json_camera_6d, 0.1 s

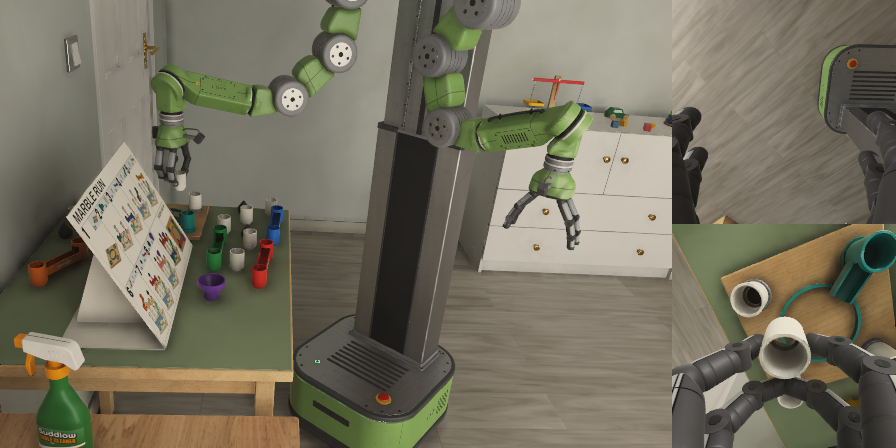R -436 -123 1580, -9 91 41, -24 38 -89, 26, tips 19 -20 146, 18 22 146, -18 5 141, -18 -5 141. L 468 17 1346, -9 91 41, -79 -31 52, 126, tips 18 74 147, 18 -74 147, -18 -74 147, -18 74 147. Base. Camera 688, 9 -91 -41
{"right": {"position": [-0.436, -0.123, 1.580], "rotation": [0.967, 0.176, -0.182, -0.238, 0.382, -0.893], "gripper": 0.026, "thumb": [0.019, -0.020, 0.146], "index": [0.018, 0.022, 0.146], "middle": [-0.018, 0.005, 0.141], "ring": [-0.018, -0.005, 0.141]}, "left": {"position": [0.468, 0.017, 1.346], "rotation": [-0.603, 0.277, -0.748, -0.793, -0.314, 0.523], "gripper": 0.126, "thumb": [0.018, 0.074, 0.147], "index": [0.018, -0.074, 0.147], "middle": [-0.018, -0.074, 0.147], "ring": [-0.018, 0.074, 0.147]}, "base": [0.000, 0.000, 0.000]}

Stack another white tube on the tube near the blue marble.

{"right": {"position": [-0.497, -0.138, 1.585], "rotation": [0.967, 0.181, -0.181, -0.238, 0.380, -0.894], "gripper": 0.011, "thumb": [0.019, 0.013, 0.129], "index": [0.018, -0.023, 0.119], "middle": [-0.018, -0.022, 0.124], "ring": [-0.018, 0.022, 0.124]}, "left": {"position": [0.467, 0.016, 1.346], "rotation": [-0.603, 0.277, -0.748, -0.793, -0.313, 0.523], "gripper": 0.126, "thumb": [0.018, 0.074, 0.147], "index": [0.018, -0.074, 0.147], "middle": [-0.018, -0.074, 0.147], "ring": [-0.018, 0.074, 0.147]}, "base": [0.000, 0.000, 0.000]}
